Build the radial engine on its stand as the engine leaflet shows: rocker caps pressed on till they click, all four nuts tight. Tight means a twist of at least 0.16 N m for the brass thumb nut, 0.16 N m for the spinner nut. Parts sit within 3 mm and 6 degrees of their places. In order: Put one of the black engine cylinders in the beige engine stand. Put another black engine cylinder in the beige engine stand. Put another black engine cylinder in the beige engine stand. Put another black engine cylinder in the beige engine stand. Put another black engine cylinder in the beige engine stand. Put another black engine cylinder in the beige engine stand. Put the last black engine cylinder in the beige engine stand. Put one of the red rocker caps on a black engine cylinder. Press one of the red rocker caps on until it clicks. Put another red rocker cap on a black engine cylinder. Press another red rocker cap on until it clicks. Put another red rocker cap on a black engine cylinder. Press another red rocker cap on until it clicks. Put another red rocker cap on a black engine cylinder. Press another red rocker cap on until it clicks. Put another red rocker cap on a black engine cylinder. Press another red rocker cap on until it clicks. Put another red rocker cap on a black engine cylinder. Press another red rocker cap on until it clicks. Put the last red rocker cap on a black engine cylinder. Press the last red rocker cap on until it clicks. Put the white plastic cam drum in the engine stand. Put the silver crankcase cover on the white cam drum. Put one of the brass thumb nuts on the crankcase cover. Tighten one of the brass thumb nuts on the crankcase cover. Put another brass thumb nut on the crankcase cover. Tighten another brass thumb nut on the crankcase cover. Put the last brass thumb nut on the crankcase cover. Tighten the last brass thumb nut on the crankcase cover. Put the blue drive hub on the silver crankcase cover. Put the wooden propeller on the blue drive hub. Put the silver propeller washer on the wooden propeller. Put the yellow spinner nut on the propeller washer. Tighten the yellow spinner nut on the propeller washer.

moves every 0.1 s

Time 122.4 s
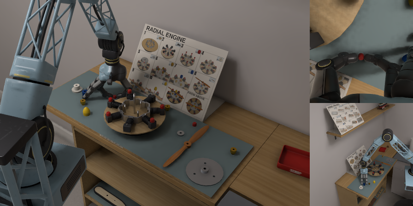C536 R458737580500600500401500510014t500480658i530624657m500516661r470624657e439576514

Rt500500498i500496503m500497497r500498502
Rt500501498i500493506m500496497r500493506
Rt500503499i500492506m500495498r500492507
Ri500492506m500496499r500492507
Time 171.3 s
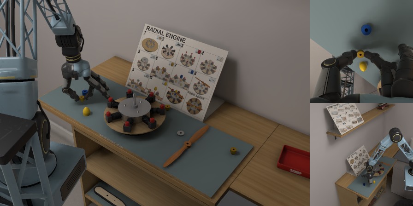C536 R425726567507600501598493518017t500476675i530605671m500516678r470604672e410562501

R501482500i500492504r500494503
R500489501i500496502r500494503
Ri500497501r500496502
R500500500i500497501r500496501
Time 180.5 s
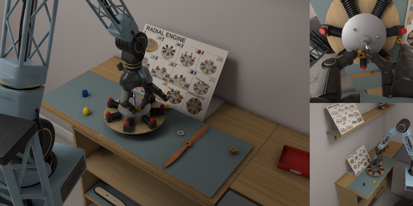C536 R486712529506600503585494553017t500478675i530608670m500518677r470608670e436551475

R499500500503549501500i500493504m500492497r500496503
R499500500503549501500t500504499i500493504r500494503
R500499500503549501500t500503499i500494503m500493498r500497502
R499499500503549501500t500502499m500494498r500502498
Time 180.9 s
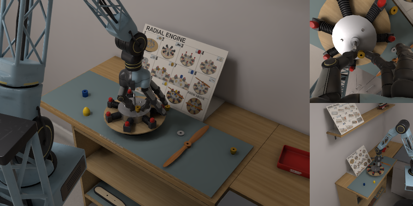C536 R486712529506600503598495483017t500478675i530600674m500518678r470600675e431551479

R499500500502536501500r500509494
R500500500501516500500i500500499m500495498r500511493
Ri500503498r500510493
Rm500494498r500509494
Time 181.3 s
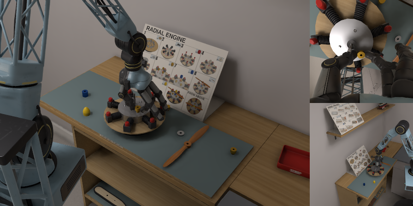C536 R486712529506600503592495460018t500477675i530600673m500518678r470606671e428552481

Ri500502499r500505496
Rt500501500i500499500m500497499r500502499
R499499500500498500500t500499500i500498501m500501500r500498501
R500500500499484500500r500499501
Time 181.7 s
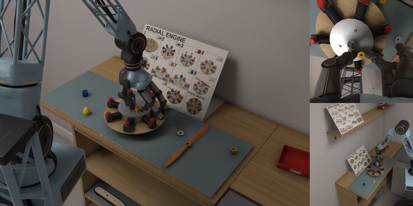C536 R485712529506600503593495464020t500477675i530600673m500520678r470606671e428552480

R500500500498466499500t500499500
R500500500497454499500t500498500m500501500r500499501
R500499500497451499500t500498500i500501499m500502500r500501500
R500500500497451499500t500498500
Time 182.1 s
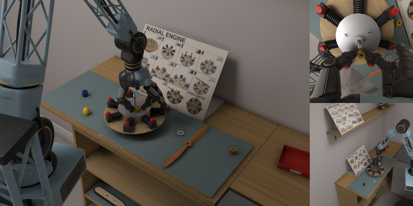C536 R485712529506600503596493529023t500475675i530600673m500522678r470606672e433551477

R500500500497451499500t500499500i500504498m500502500r500503498
R500500500497451499500i500525484m500499500r500519485
R500500500497452499500m500499500
R500500500497452499500t500504499i500515489m500492498r500511491
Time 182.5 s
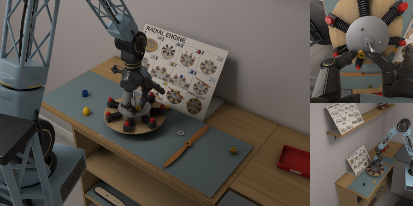C536 R485712529506600503552494585024t500475675i530622659m500521678r470622659e438551474

R500500500498465499500t500501500i500505495m500499500r500505496
R500499500499485499500i500502498
R500500499500510500500t500506498i500498502m500489496r500498502
R500500500502533501500t500512496i500494505m500480492r500493506
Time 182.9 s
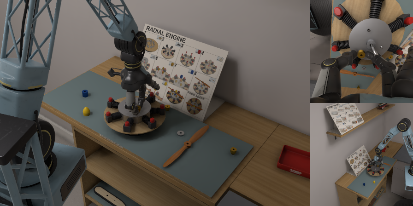C536 R485712529507600503544495590017t500478675i530623658m500519677r470623658e439550472

R500500500503546502500t500512496i500493506m500479492r500492507
R500499499503550501500i500492506m500482493r500492507
R500500499503549501500t500509497i500492506m500484494r500492506
R499500500503549501500t500508498i500492506m500486495r500492506
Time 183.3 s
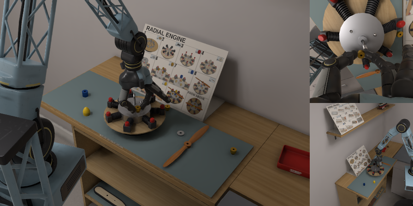C536 R486712529506600503588493546016t500479674i530615665m500518677r470614666e435551476

R500499499503549501500t500506499i500492505m500488496r500493505
R499500500503549501500t500505499i500492505m500489496
R499500500504550501500t500504499i500492505m500491497r500498501
R500500500503537501500t500502499i500499501m500495498r500501499
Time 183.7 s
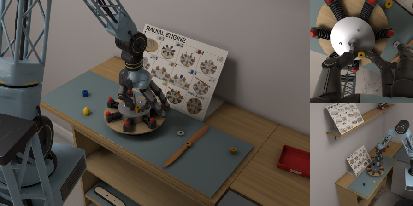C536 R486712529506600503594495467017t500478675i530604672m500518678r470607671e429552480

R500500500501516500500t500500499i500505497m500499500
R500500500499490499500t500499500m500500499
R500500500498467499500t500499500m500501500r500501499
R500500500497454499500t500499500
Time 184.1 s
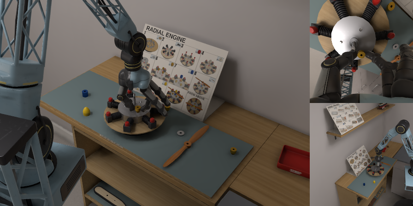C536 R485712529506600503599494490020t500477675i530609669m500520678r470609669e430551479

R500500500497451499500t500498500m500501500
R500500500497451499500t500498500r500499501
R500499500497451499500t500498500
R500499500497451499500t500499501i500515488r500511492
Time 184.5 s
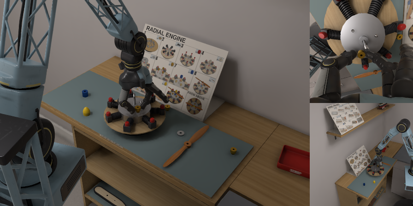C536 R485712529506600503580493559023t500475675i530610668m500521678r470609669e435551475

R500500500497452499500t500503500m500499500r500516488
R500500500497452499500t500503499i500511492m500494498r500512490
R500500500497463499500t500510497i500498502m500484494r500503498
R500500500499482499500t500513495i500492506m500478491r500495504
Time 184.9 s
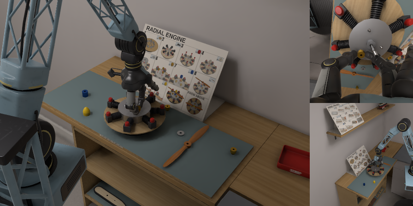C536 R486712530506600503532495595017t500478675i530621660m500518677r470620661e439550472

R499500500501507500500t500511496m500481492r500493506
R500499499502531501500i500492506m500482493r500492506
R500500499503545502500t500509497i500492505m500484494r500492506
R499500500503550502500t500508498i500492505m500485495r500493505
